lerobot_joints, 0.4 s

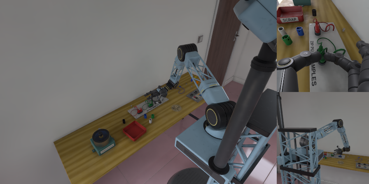R joints 26 66 -3 89 64 73 -65, 725 -95 58, 15 86 -49, 98 -18 -1, 4, tips 0 -15 158, 30 94 176, 0 12 161, -30 96 176. Torso joints 587. Base. Camera -171 717 1051, 65 -48 -59, -62 -79 -5
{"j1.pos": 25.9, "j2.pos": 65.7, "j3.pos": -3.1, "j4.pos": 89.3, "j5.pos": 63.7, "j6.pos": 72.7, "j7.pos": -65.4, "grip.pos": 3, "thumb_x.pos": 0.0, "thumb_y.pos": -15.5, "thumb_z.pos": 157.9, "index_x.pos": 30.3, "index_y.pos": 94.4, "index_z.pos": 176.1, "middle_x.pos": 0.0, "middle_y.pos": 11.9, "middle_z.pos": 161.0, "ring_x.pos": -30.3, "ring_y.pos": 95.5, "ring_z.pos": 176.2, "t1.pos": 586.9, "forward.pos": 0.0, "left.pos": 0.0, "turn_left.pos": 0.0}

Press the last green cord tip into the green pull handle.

{"j1.pos": 25.8, "j2.pos": 65.9, "j3.pos": -3.0, "j4.pos": 89.3, "j5.pos": 63.8, "j6.pos": 72.6, "j7.pos": -65.4, "grip.pos": 0, "thumb_x.pos": 0.0, "thumb_y.pos": -8.6, "thumb_z.pos": 153.9, "index_x.pos": 30.3, "index_y.pos": 94.5, "index_z.pos": 176.0, "middle_x.pos": 0.0, "middle_y.pos": 1.8, "middle_z.pos": 155.7, "ring_x.pos": -30.3, "ring_y.pos": 95.4, "ring_z.pos": 176.3, "t1.pos": 586.9, "forward.pos": 0.0, "left.pos": 0.0, "turn_left.pos": 0.0}
